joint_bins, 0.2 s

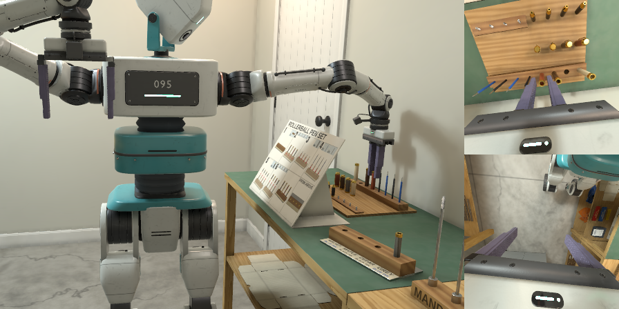R joints 125 49 -90 113 -57 105 -112, 350 -200 351, 0 0 -100, 0 100 0, 128. L joints 122 69 89 63 -114 -70 -34, -34 774 89, 0 0 -100, -100 -7 0, 29. Torso joints 389. Base. Camera 1437 -66 486, -96 20 -21, 20 98 3

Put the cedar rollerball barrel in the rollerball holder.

128 128 128 128 128 128 128 255 128 128 128 127 128 128 128 1 128 128 128 128
